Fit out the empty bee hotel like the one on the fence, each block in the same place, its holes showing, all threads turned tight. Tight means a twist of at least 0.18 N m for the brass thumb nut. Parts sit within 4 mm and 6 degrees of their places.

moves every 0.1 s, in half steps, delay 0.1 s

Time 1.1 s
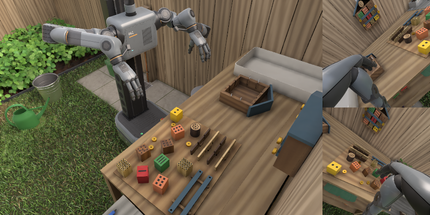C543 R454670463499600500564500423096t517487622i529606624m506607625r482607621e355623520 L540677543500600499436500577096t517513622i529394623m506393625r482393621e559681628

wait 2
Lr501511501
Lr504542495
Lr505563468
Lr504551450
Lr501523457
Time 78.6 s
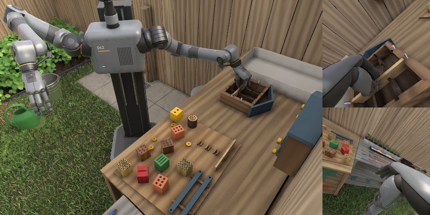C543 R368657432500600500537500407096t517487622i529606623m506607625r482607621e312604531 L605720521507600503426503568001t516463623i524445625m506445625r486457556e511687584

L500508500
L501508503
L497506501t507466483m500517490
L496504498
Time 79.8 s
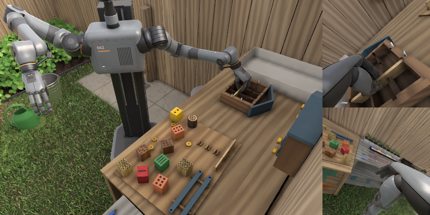C543 R368657432500600500537500407096t517487622i529606623m506607625r482607621e312604531 L605722521507600503426503568001t517463623i524445625m506445625r486457556e510688583

L498508499
L498508499
L498508499
L500508500
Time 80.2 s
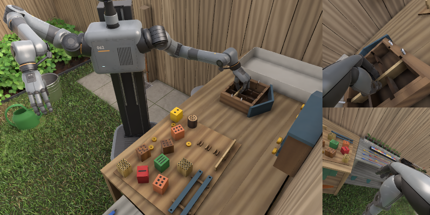C543 R368657432500600500537500407096t517487622i529606623m506607625r482607621e312604531 L605724521507600503426503568001t517463623i524445625m506445625r486457556e510688583

L500508500
L498508499
L498506499
hold
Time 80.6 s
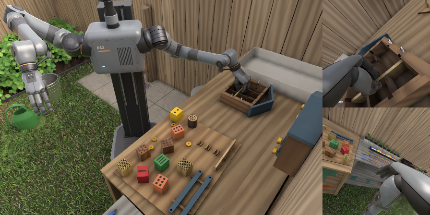C543 R368657432500600500537500407096t517487622i529606623m506607625r482607621e312604531 L605726521507600503426503568001t516463623i524445625m506445624r486457556e510689583

hold
Lt504479491i499514494m500511494
L500502500t501496499i500502499m500502499
Lt500501500i500499500m500499500
Lt500501500i500499500m500499500
Lt500501500i500498500m500498500
Lt500502500i500498500m500498500
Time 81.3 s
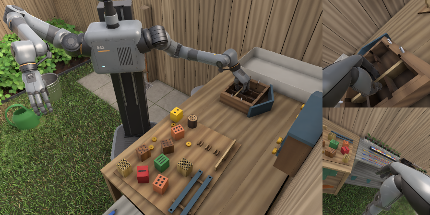C543 R368657432500600500537500407096t517487622i529606623m506607625r482607621e312604531 L605726521507600503426503568006t516465623i524443625m506443625r486457556e510689583

L500500500t501506500i501492500m500493500r500501503
Lt501506500i501494500r500502506
Lt500503500r500503507
Lr500501506
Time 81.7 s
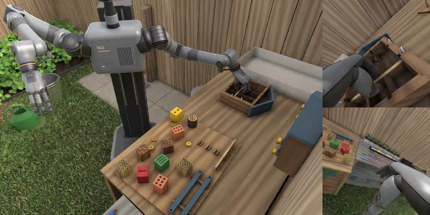C543 R368657432500600500537500407096t517487622i529606623m506607625r482607621e312604531 L605726521507600503426503568018t517471623i525436625m506436625r487459561e510689583

Lr500500504
Lr500500503
L500492500
L500478500
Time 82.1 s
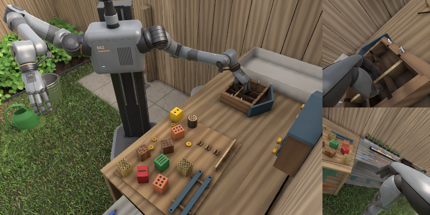C543 R368657432500600500537500407096t517487622i529606623m506607625r482607621e312604531 L605726521507600503426503568018t516471623i525436625m506436625r487460566e510689583

L499462497
L496442491
L490430477
L479432453
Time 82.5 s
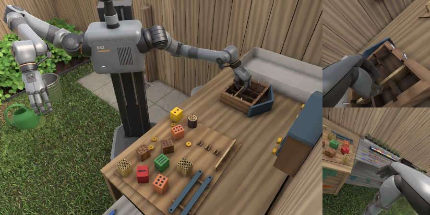C543 R368657432500600500537500407096t517487622i529606623m506607625r482607621e312604531 L604716519507600503426504568018t516471623i525436625m506436625r487460566e512686584

L470450428501498503500
L465472412
L463490404499498502500
L461498403499498502500
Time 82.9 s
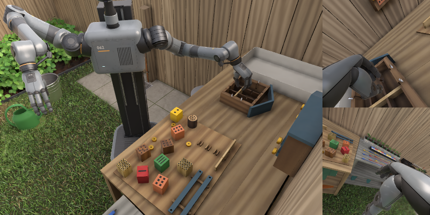C543 R368657431500600500537500407096t517487622i529606623m506607625r482607621e312604531 L598707503506600503426503567018t516471623i525436625m506436625r487460566e519687578

L460500404
L460500404499498502500
L461498403
L461498403499500502500
